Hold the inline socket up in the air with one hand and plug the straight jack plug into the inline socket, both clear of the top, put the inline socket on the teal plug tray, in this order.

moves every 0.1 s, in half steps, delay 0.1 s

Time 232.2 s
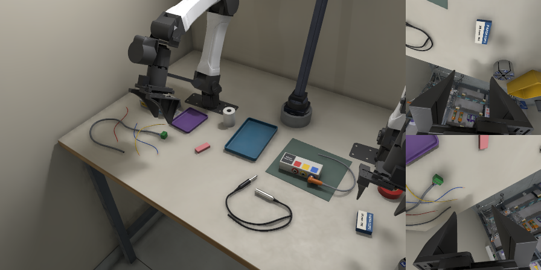C542 R458659443474585454562478425075 L582660359475593472585508448075

hold
R512500492 L493500502499506501500
R532500480503500503460 L483500506497516503460
R556502465506502503460 L471500511497528506460
R581504450509502505463 L455500516496542507479
R595506440512506505500 L442502523495554509500
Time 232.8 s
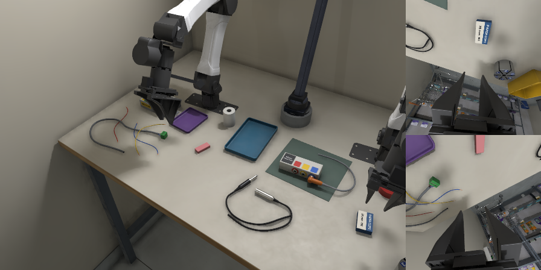C542 R464659439476586454565479427032 L580660359473592473582508443033

R598506437513512506500 L435504524495560512500
R597504432513516506500 L430506526494564513500
R597498426512520508500 L429506527494566513500
R597498423510520509500 L429510527494566513500
R600498423510520509500 L429512530494566513500
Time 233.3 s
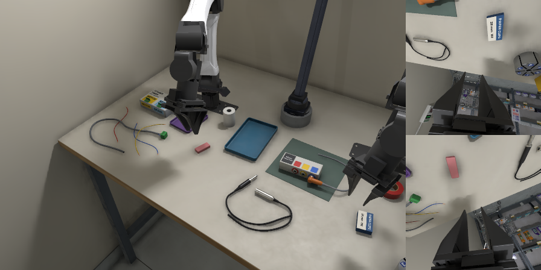C542 R483660427475588460567486428032 L571659364461590480561509421033

R603502426512520511500 L429514530494566513500
R604502427512518511500 L432512530494568513500
R604504430512516511500 L432512530494568513500
R606506431512516511500 L434512531495568512500
R603514437513514509500 L435512533496566510500
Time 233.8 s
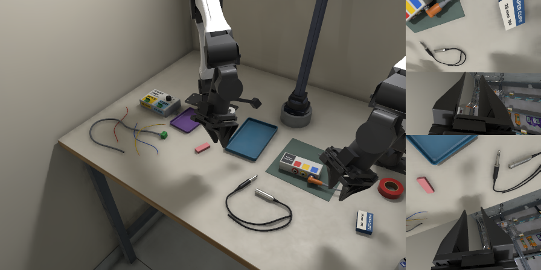C542 R502661413471589466566492425032 L561661369452587493532510406033

R601524440513514509500 L439510537496566510500
R583546451513512509500 L442508534496562510500
R556570465513510509500 L443500530495558512500
R525584479 L446496524495552512500
R498584490509506508500 L450496519495546512500
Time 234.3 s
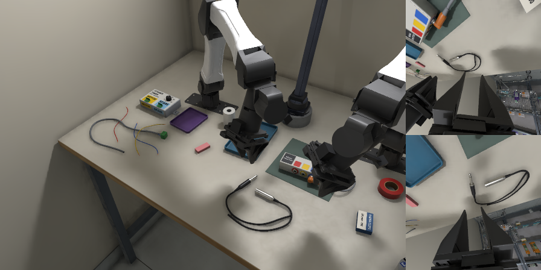C542 R517668405468591473564499423032 L554663375450586507502510400033

R487566491 L460496515496536510500
hold
R487534491
hold
hold
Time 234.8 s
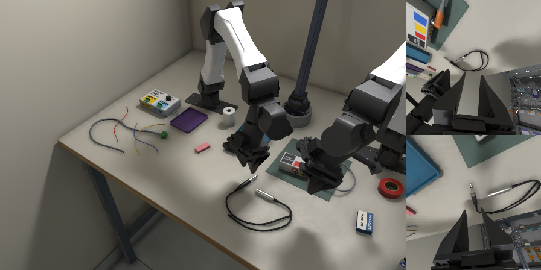C542 R517674404467591474563501422032 L551664376449585513489508401033

hold
R491520498 L486494501
R490534496504502501500 L486494501500506503500
R490548491504502498500
R487560488506502497500
R482568487
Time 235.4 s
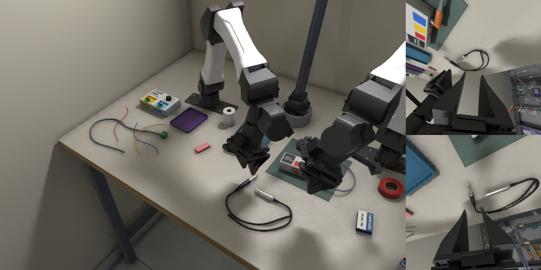C542 R517675403467590473562500422032 L551664376449585513488508401033

R484568488
R488564489503500497500
R492556490
R495552490
R497546492
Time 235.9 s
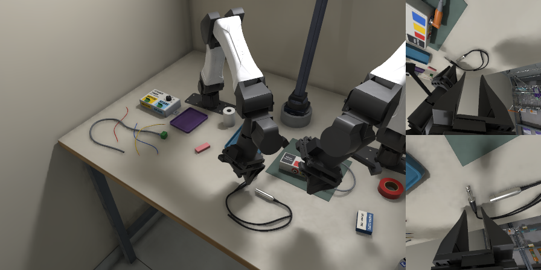C542 R514682401467591475561501421032 L551664376449585513488507401033

R497540494
R497534497
hold
hold
R497524503504498498468
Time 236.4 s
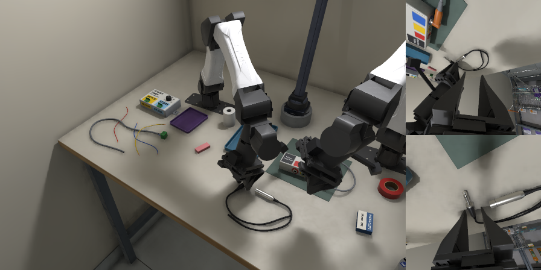C542 R514686400467591474561500421032 L551663376449585513487507401033

hold
R499522501504500498500
hold
R500522503
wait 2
R499496504
R495470506503500497500
R493434507
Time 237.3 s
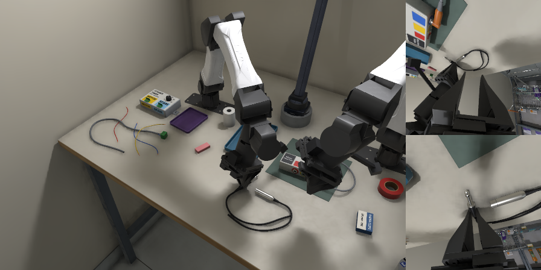C542 R513686400467591474562500421012 L550663376449585513487507401033

R489396509500500497500
R478360512493502493500
R465334517481504488500 L489496503500506503500
R445334531471508484500 L482498508499514504500
R427350547465512482500 L472500513500524506500
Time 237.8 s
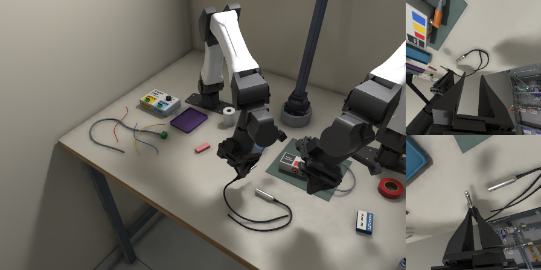C542 R511673401468591473560497420012 L550663376449585513487507401033

R416380559462512479500 L461504522498536509500
R413414569464512478500 L452508526498546509500
R417438565462512476500 L445512531498556511500
R422446553458510475500 L441516535496560513500
R427446539455510475500 L437518537496562513500
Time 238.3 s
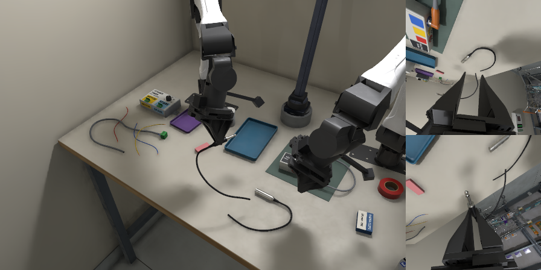C542 R494653412474586457549473417012 L545665380450584522468506405033

R431444532454508477500 L437522540496562513500
R437446524455506478500 L428528540494558513500
R446450521458504481500 L425536537494550513500
R457458520464502483500 L434548537493536507500
R468464517470500486500 L445556531494520503500
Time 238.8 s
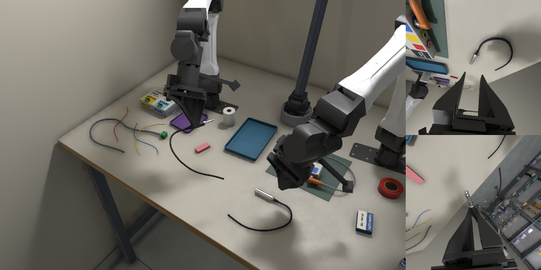C542 R482645419477578442538453420012 L538670386455583534444503417033

R482474511 L457546520496510502500
hold
hold
hold
R506496497494494497500
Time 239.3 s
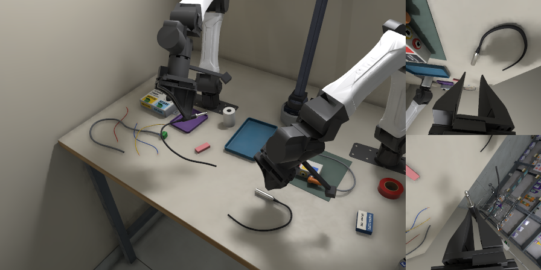C542 R478642421480574436534444425012 L531675389456582535439501421033

hold
hold
hold
R500498497
hold
hold
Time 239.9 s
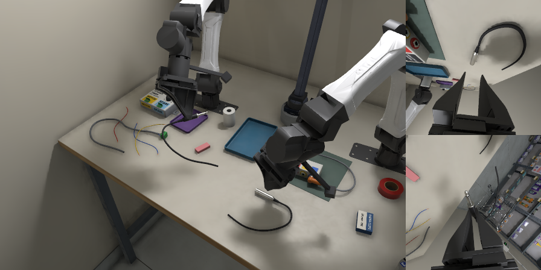C542 R479642421481574435534443425012 L531675389455582535439500421033

hold
L503534503497502494500
L504550501497504494500
L504564504495506493500
L507574507
L505570507495504493500
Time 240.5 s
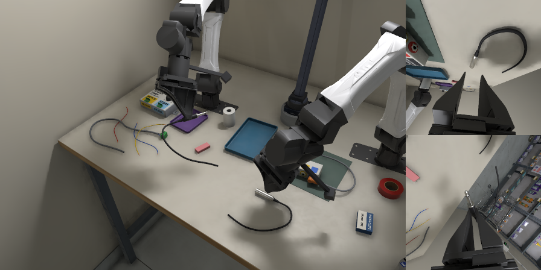C542 R479642421481574435534443425012 L532678389456583535439501421033

L499562507497502494500
L494552503
L492546503
L493540502
L496534504
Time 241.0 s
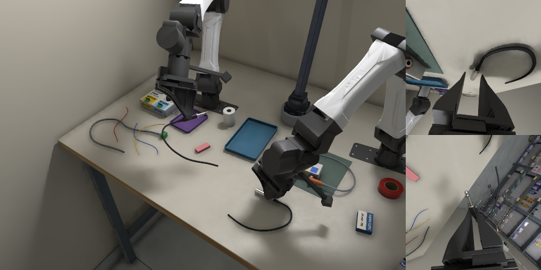C542 R479642421481574435534443425012 L532686390459584535438501422033

hold
hold
hold
hold
hold
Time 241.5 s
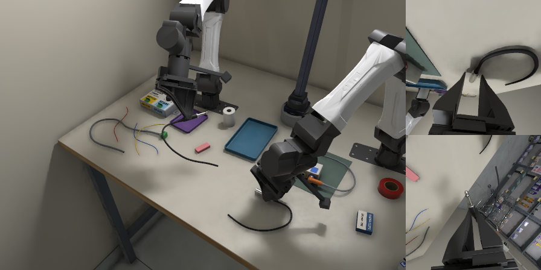C542 R479642421481574435534443425012 L531687390458584534437500422033

L504520504501498496467
hold
hold
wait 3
R493498502493500499500 L504488504
R485498508487502496500 L500456503
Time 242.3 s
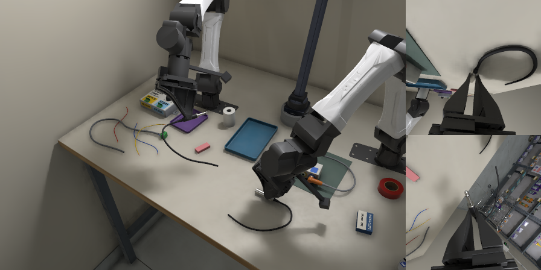C542 R479642421481574435534443425012 L531687390458584534438500422013

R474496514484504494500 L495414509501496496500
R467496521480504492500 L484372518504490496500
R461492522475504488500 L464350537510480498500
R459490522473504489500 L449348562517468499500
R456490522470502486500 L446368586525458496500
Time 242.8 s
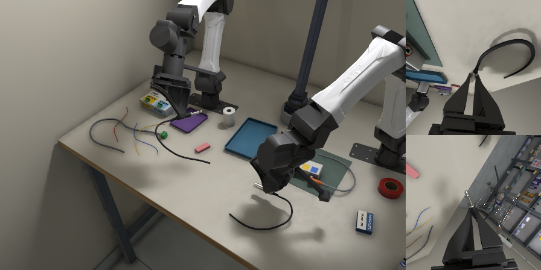C542 R473642425480571432528438427012 L527676391457584534440502420013

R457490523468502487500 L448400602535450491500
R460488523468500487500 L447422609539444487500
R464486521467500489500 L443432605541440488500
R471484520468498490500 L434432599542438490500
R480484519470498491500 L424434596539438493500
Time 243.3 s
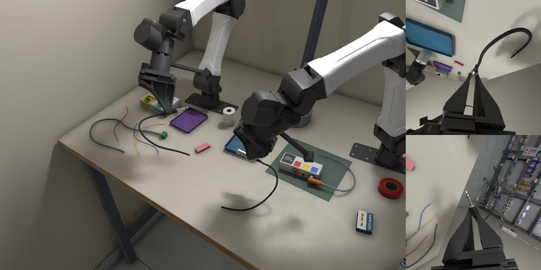C542 R464643430479564426518428432012 L519662405452580537456515412013

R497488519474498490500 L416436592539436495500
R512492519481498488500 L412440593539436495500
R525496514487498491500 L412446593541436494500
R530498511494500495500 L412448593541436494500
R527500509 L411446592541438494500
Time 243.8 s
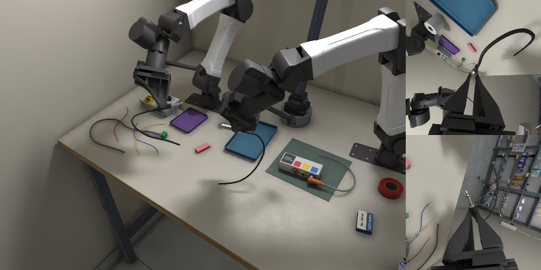C542 R461642434480557420512421440012 L510652421445574538482534408013

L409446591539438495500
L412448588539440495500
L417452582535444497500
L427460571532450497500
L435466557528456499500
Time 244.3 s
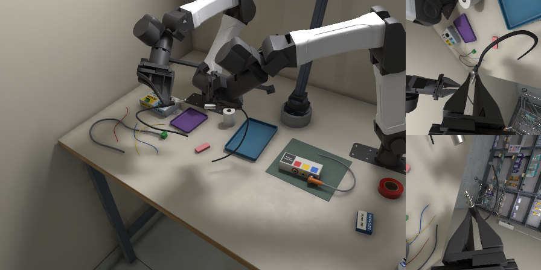C542 R464640434480555419513419442012 L498644437437569535511553416013

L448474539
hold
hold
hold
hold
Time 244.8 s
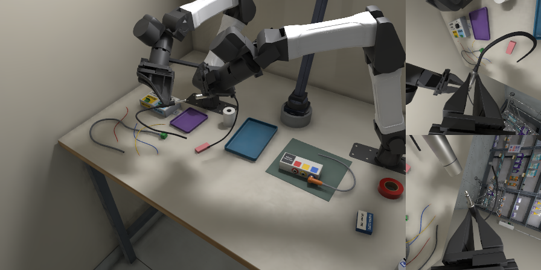C542 R464640434480555419513419442012 L493641443434567532524560424013

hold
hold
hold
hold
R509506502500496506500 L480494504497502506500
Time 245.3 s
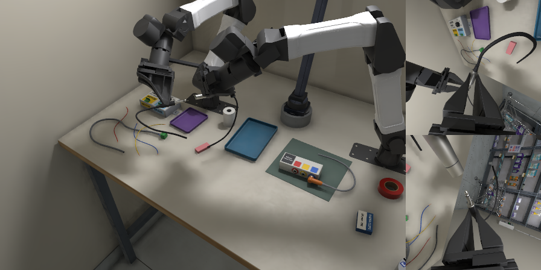C542 R464640434480555419513419442012 L493641443434568532526561425013

R510498498498492514500 L480494501495504509500
R513492498497486521500
R514488497496484526500 L482496502493506507500
R511486497496482529500 L482496502493506507500
R513486495493484529500 L482498502
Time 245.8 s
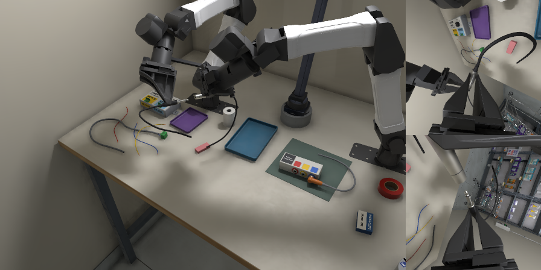C542 R466639434481553417521420444012 L493641443433567532524560424013

R513488495
R511490497494492516500
R510496498495496509500
R507502501
L486498503497502506500
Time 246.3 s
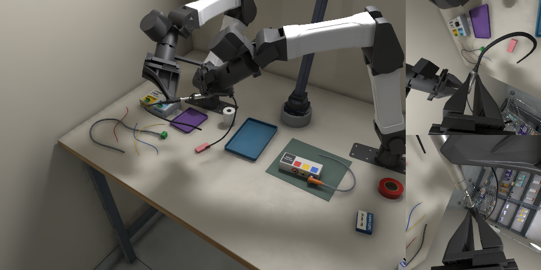C542 R468637434482549415529420448012 L492641443433567532523559423013

hold
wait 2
R503504500499498504500 L486496503499500504500
R504504501497498506500 L486496506502498504500
R506504503498496509500 L486496506503496503500
R509504505
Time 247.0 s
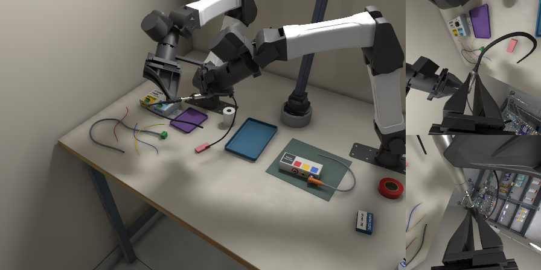C542 R469637434482549415530420448012 L492641443433567532523559423013

R517510511502494504500 L485494508504494501500
R526518516506494500500 L485494508507492501500
R533522517508492497500 L483494506507492501500
R539526519510490492500 L482492505506490503500
R539530519512490490500 L477490501506490505500
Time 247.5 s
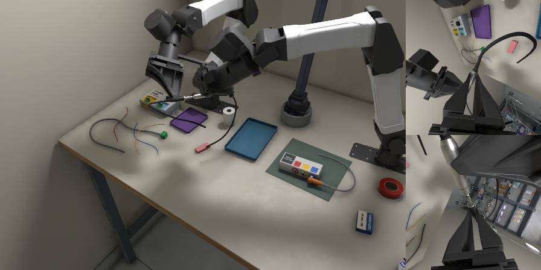C542 R471637435483548414533421449012 L492640443433567532526561425013

R539530517511490488500 L473486497503490508500
R533528514511490488500 L471486496
R529528513
hold
hold
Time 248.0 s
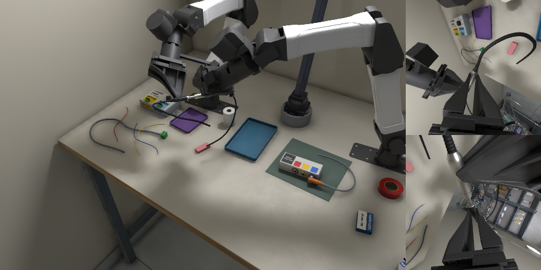C542 R473637436485549414533420449012 L491640442432567531529562427013

R527528511509492490500
R536526514509490487500 L462478485498490517500
R553524516509484481500 L443464467496482526500
R570524521509478473500 L424448447493474534500
R589526527510472466500 L406428428489468544500
R605528533511468458500 L393412413487462553500
R618532537513464453500 L382398401484458559500
R624534540515462451500 L378392394483456563500
R624534540516460450500
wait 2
R609532535515466454500 L398412413483466555500
R598530529512470457500 L416432429484474545500
R585528526511474461500 L435450446483484536500
R575526522511476464500 L453464460486490528500
R573526521511478464500 L456466465486492528500
R569524519510478468500 L453464463489488527500
R554512514505482483500 L434450454494478530500
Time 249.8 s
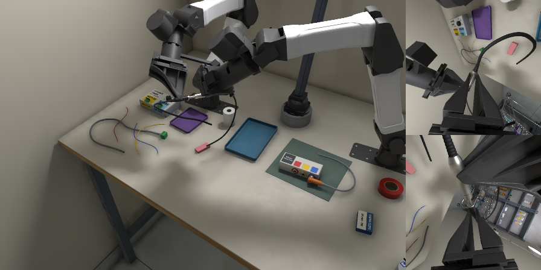C542 R474638436486550414531420449012 L492640442433567531528562426013

R537500510500484497500 L418438444500468533500
R536498508499486499500 L414436440500466533500
R539498508500484497500 L412434439497466536500
R554508514504480487500 L408428429492466541500
R575522522509474473500 L400420420489464547500
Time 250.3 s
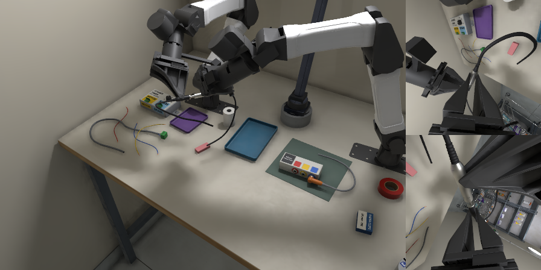C542 R474637436486549414533420450012 L491639442432567530529563428013

R596532528514468461500 L394408409486462554500
R612538534516464453500 L386398399483460560500
R615540534518464451500 L386396396482460562500
R615540534
hold
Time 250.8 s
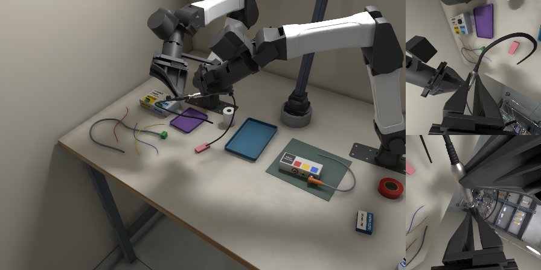C542 R474637436486549414532420450012 L490639442431566530530563428013

hold
R629540542519458447500 L374380383481454569500
R645542548520452440500 L364362368478446577500
R661544555521448432500 L351346351477440585500
R678544562523442427500 L341328336475434593500
R690544570525438420500 L334308319474428600500
R700542577527434414500 L327292304472424607500
R696542579527436414500 L328288306474424609500
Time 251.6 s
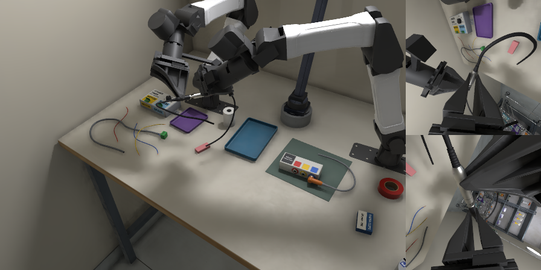C542 R477637436490549414532419450012 L489639440430566527531563428013

R689542580 L333290310472426607500
hold
hold
R500500500500500500500 L500500500500500500500
hold
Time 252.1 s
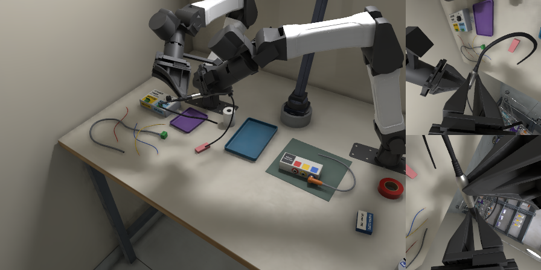C542 R477637436490549414533420450012 L489639440430566527531563428013

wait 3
R486484495495506506500 L511506515511500491500
R464472489489512515500 L527514533516506482500
R458468489488514516500 L531516537518506481500
R464470489489512515500 L527512533516504482500
R487480494492502506500 L505500510511498494500
R508490500496496499500 L481488491507492504500
R513492501497494497500 L477484484506490508500
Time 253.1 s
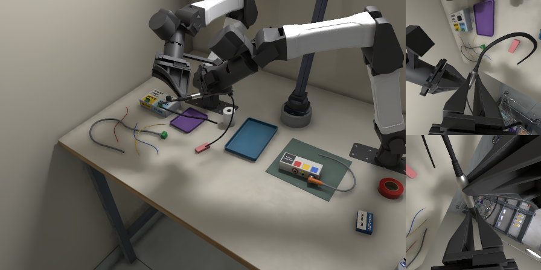C542 R475637436487549414533420450012 L491639441431567529531563428013

R513494501498494496500
hold
hold
R510494501497494497516
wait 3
R506490508
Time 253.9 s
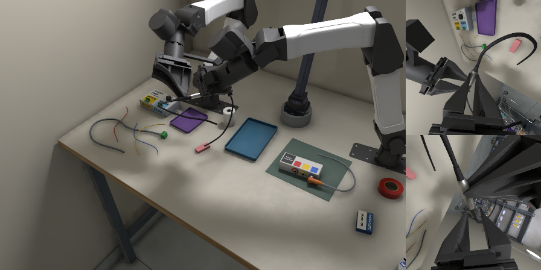C542 R476637436489548413533419451028 L490639441430566529531564430013

R505478518
R507468531497498500500
R509460543
R507452552
R500456557
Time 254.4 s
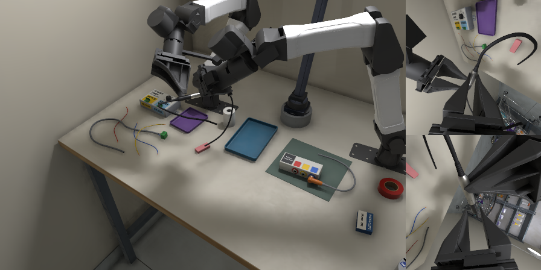C542 R475634440486548413532419451028 L490639441430566529532564430013

R491466554 L491492495499494504500
R481476545 L503496500494488497500
R478480536 L517498505488482492500
R473486524 L536502514482476484500
R471488517 L556504521478470477500
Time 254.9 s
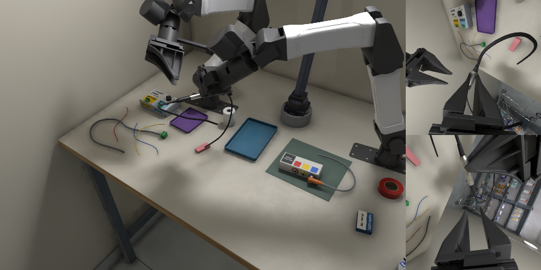C542 R469630447484548414531419450028 L490639440430567525534562430013

R472488513 L574502529473466473500
R473488508 L582494526469462472500
R475488507 L586486519468460473500
R482486505 L585482510466456475500
L585484505465456476500
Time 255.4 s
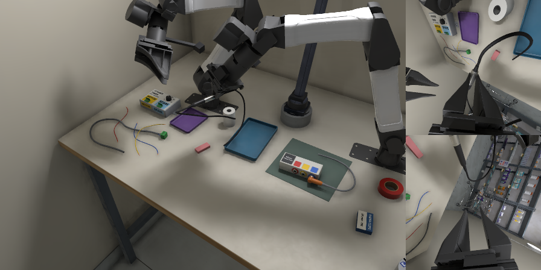C542 R462630449488549414531419450028 L501645448442581504554543428013

L585498502465456476500
L584516500465456473500
R503486500 L581544498462456471500
L578582492460456466500
L560616490462458468500
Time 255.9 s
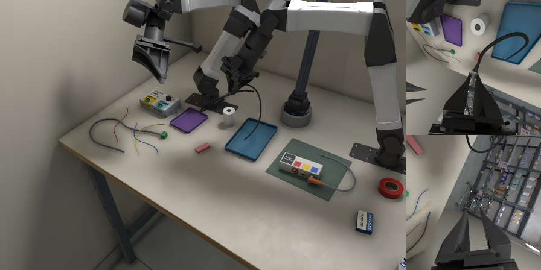C542 R462630449489548413533419451028 L514647451454586480571523433013

L541638488466462472500
R501486499497498500500 L525642485472466477500
L516636482475472483500
L508618485481476488500
L500600492484480494500
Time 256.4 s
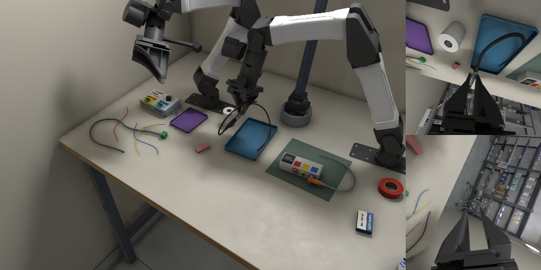C542 R462630449489548413533419451028 L520668449472588461583501444013

L496578499487486499500
L493554502
L494536503493494502500
hold
hold
